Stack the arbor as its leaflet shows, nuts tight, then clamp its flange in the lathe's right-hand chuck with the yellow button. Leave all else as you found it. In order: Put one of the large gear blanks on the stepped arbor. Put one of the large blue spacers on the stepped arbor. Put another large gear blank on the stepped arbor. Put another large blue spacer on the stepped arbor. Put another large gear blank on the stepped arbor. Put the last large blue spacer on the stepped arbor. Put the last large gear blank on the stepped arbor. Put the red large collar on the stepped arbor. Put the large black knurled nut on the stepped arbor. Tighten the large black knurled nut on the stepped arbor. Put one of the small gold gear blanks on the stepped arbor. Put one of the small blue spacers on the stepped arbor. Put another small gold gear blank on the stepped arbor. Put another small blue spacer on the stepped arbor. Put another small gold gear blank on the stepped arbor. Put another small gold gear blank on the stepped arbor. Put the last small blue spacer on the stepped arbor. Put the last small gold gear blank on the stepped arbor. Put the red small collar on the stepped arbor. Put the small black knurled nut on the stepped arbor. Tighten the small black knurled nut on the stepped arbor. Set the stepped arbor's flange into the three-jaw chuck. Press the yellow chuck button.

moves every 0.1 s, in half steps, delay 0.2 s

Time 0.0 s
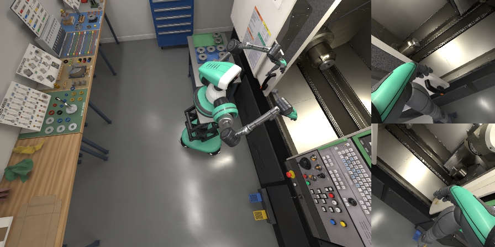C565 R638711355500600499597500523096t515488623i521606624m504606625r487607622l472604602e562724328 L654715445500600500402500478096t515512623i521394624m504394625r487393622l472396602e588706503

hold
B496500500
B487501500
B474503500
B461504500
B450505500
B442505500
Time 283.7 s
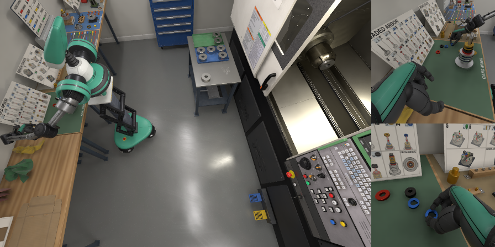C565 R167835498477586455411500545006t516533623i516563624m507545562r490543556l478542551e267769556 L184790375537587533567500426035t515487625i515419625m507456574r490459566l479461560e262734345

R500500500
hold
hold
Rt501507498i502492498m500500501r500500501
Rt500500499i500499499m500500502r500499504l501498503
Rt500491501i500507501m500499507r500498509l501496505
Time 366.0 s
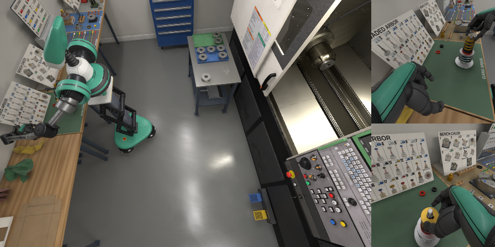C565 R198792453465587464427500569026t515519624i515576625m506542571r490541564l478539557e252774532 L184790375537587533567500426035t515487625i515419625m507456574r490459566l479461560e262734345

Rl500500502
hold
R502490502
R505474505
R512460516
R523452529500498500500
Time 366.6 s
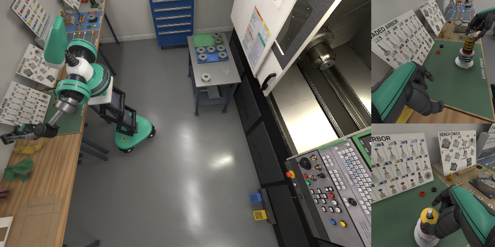C565 R198791453465587464427500569028t515517624i515576625m506544574r490540566l478539559e251774532 L184790375537587533567500426035t515487625i515419625m507456574r490459566l479461560e262734345

R512456534500492500500
R488464529500482500500
R449474522500468500500e487464555
R417482516500456500500e482452564
R398496513500448500500e486448563
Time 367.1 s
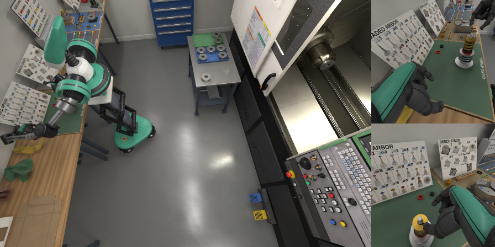C565 R199781459469587461421500562028t515517624i515576625m506543574r490540566l478539560e251771539 L184790375537587533567500426035t515487625i515419625m507456574r490459566l479461560e262734345

R392514513500444500500
R400540514498448500500
R416566512498456502500
R430588509498464502500
R438600508498468502500
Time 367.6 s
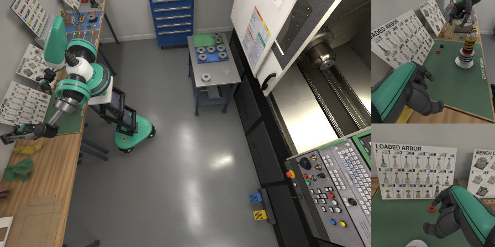C565 R175785462490587452402501522028t515517624i515576625m506543574r490540566l478539560e248760551 L184790375537587533567500426035t515487625i515419625m507456574r490459566l479461560e262733345

R441604507498470502500
R443606505500472502500
R445604505500472502500
R449598506500474502500
R457578507500480502500
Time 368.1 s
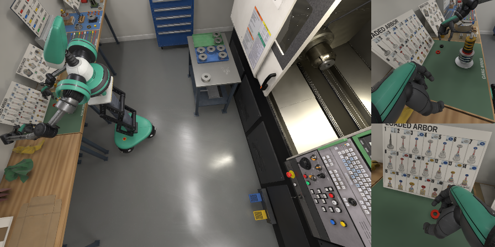C565 R161807463503587450400501496028t515517624i515576625m506544574r490540566l478539560e245760548 L184790375537587533567500426035t515487625i515419625m507456574r490459566l479461560e262734345

R469556504500486502500
R482534502502492502500
hold
hold
hold
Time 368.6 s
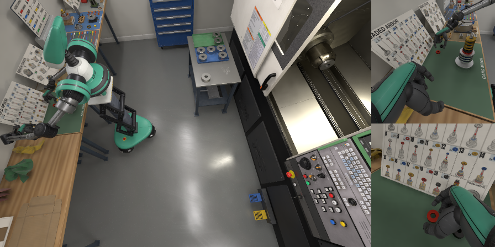C565 R151825464511586451402500479028t515517624i515576625m506544574r490540566l478539560e238760538 L184790375537587533567500426035t515487625i515419625m507456574r490459566l479461560e262733345

R500502500
R492512501
R484524500
R478534501
R478542501
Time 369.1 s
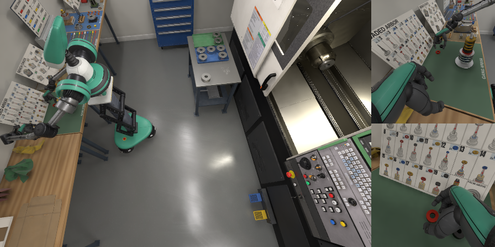C565 R150827464511587451402500479028t515517624i515576625m506544574r490540566l478539560e238761536 L184790375537587533567500426035t515487625i515419625m507456574r490459566l479461560e262734345

R486540500
R496532500
R500518502
hold
hold
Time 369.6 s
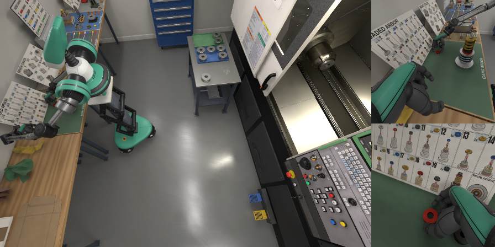C565 R147836464511586451402500478028t515517624i515576625m506544574r490540566l478539560e236762526 L184790375537587533567500426035t515487625i515419625m507456574r490459566l479461560e262734345

Rt500501500
Rt500503500i500497500
Rt500505500i500495500
hold
Rt499504500i500495500
Rt499504500i500495500
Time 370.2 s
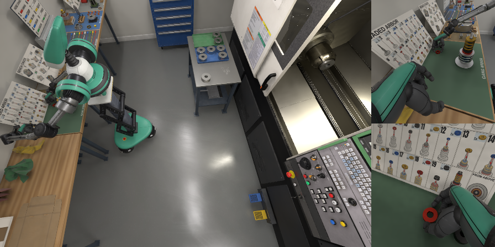C565 R146836464511586451402500479024t516520624i515574625m506543574r490540566l478539560e236763526 L184790375537587533567500426035t515487625i515419625m507456574r490459566l479461560e262734345

Rt499500500i500494500
Rt500504499i501495499
Rt501512498i502488497m500500498r500501498l501500498
Rt501520495i502482494m500500497r500500497
Rt501521495i502482495m500500497l501501497
Rt501521495i502481495m500500497r500500497
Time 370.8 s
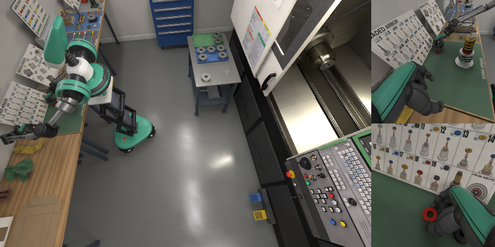C565 R146836465511586451402500479020t516522624i516570625m506544573r490540565l479540559e236763526 L184790375537587533567500426035t515487625i515419625m507456574r490459566l479461560e262734345

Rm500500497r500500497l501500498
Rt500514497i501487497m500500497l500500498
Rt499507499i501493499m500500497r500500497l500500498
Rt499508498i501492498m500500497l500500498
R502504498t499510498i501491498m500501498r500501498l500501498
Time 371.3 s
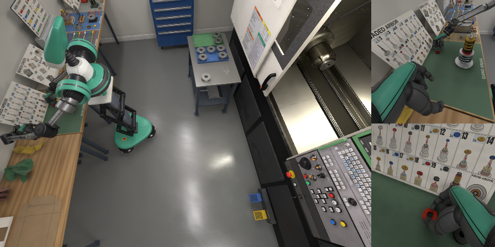C565 R146835465510586451402500479011t517528624i516564624m506544568r490540561l479540555e236762526 L184790375537587533567500426035t515487625i515419625m507456574r490459566l479461560e262734345

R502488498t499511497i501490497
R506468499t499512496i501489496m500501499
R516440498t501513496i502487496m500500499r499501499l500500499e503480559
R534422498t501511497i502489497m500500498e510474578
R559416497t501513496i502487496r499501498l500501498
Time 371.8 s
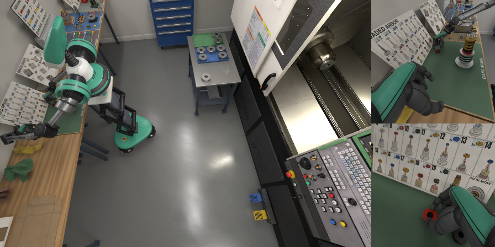C565 R147833464511587451402500479011t516528624i516564625m506545566r491541558l479541553e236762529 L184790375537587533567500426035t515487625i515419625m507456574r490459566l479461560e262734345

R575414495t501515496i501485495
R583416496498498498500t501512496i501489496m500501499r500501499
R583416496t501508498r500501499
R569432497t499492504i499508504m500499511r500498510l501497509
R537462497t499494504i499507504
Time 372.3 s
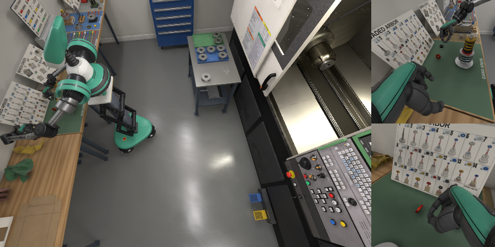C565 R164811464510587451402500479000t516541620i517552621m507545563r490542556l478542551e242756549 L184790375537587533567500426035t515487625i515419625m507456574r490459566l479461560e262734345

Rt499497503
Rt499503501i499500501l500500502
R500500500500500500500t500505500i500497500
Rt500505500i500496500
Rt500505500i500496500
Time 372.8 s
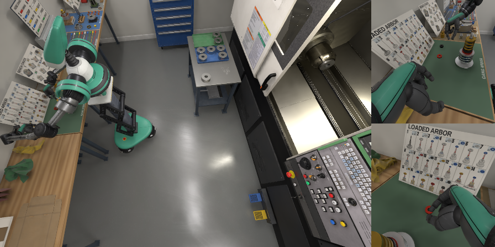C565 R171804464511587451402500479000t515536624i516558625m507544574r490540566l479539560e246754556 L184790375537587533567500426035t515487625i515419625m507456574r490459566l479461560e262734345

R496504498500502500500t500492500i499506500
R489518493500508500500t500485500i499512500
R478536485500516500500t500480500i499518500
R467556478500526500500t500483500i499516500
R461568471500532500500
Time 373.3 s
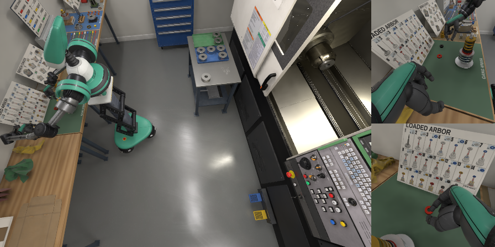C565 R169806463509587451402500482007t515531625i515563625m507544574r490540566l479539560e246755554 L184790375537587533567500426035t515487625i515419625m507456574r490459566l479461560e262733345

R460572469500534500500
R463564473500532500500
R472548478500524502500
R483530488500516502500
hold
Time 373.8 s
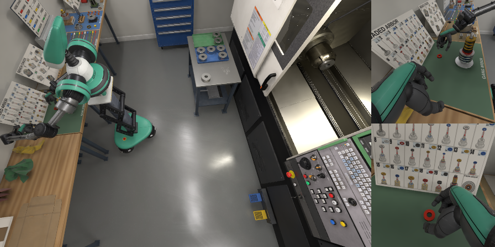C565 R159823456497586450400501508027t515518624i515576625m507544574r490540566l479539560e245767539 L184790375537587533567500426035t515487625i515419625m507456574r490459566l479461560e262733345

hold
R500500500
hold
hold
R494510499
R488522500502500500500
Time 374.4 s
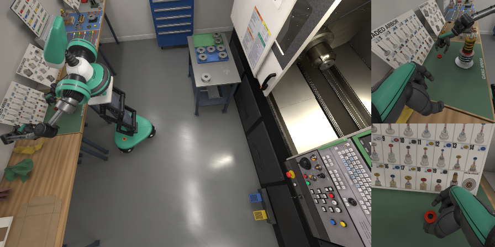C565 R157825455493586450401500513027t515518624i515576625m507544574r490540566l479539560e246769534 L184790375537587533567500426035t515487625i515419625m507456574r490459566l479461560e262733345

R486534500
R486540500
R490538501e492500481
R496528500
R500514502
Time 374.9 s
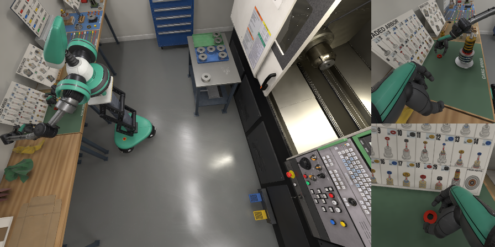C565 R154832455494587451401500513027t515518624i515576625m507544574r490540566l479539560e245770529 L184790375537587533567500426035t515487625i515419625m507456574r490459566l479461560e262734345

hold
hold
hold
Rt500507500i500495500
hold
Ri500495500
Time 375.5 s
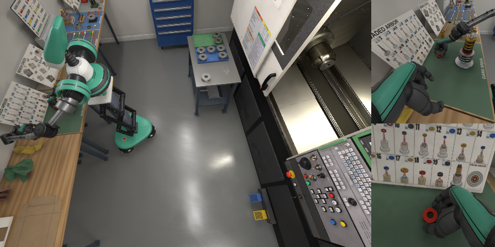C565 R154836455493587451401500513027t515518624i515576625m507544574r490540566l479539560e244770528 L184790375537587533567500426035t515487625i515419625m507456574r490459566l479461560e262734345

Rt500505500i500495500
Rt500503499i501497499
Rt500507498i501493498m500500498r500501498l500500498
Rm500500497r500500497
Rt500506499i500494499l501500497
Rt500505500i500495500m500500497r500500497
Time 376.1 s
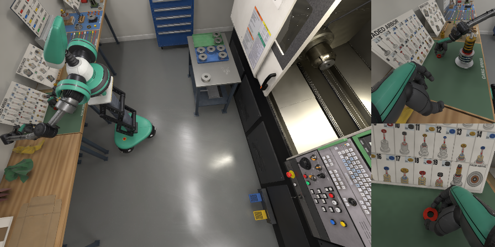C565 R154835455493587451401500513015t516527624i516568624m507544573r490540565l478539559e244770528 L184790375537587533567500426035t515487625i515419625m507456574r490459566l479461560e262734345

R500502500t500504499m500500497r500500497l501501498
Rt500506499i501494499m500500497l500500498
R500494500t500507498i501493498m500500497r500500497l500500498
R500478500t500508498i501492498m500500497r500501498l500501498
R504454500t500509497i501491497r500501498
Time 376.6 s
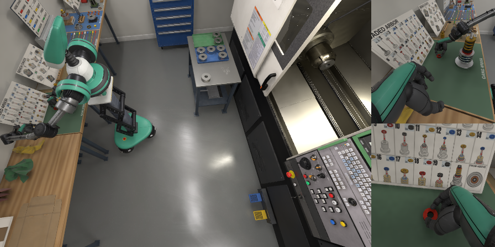C565 R154835455493587451401500513011t516529624i516566625m507544569r490540561l479540555e244770528 L184790375537587533567500426035t515487625i515419625m507456574r490459566l479461560e262734345

R510432503t500506498i500494498m500500497r500501498l500501498
R522416505t500505499i500495499r500501498l500501498
R533404506t501507498i501493498m500501498r500501498e506482551
R541400507t501510498i502491498m500501498r500501498l500501498e505478553
R543398507t501512497i502489497e504478549
